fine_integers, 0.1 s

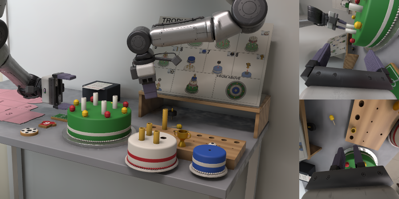R -34 -137 147, 3 -24 -97, -96 27 -9, 25. L 148 96 110, -64 -77 0, 0 0 -100, 94. Base. Camera -1219 235 465, 92 -29 -26, -29 -96 4
-3371,-13731,14723,18058,-23994,3185,2482,14842,9603,11001,-6586,-18180,18186,9400,0,0,0

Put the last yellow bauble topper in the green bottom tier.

-1143,-19335,13194,19119,-22254,3777,2783,14820,9640,11003,-6588,-18178,18181,9400,-4,-9,1
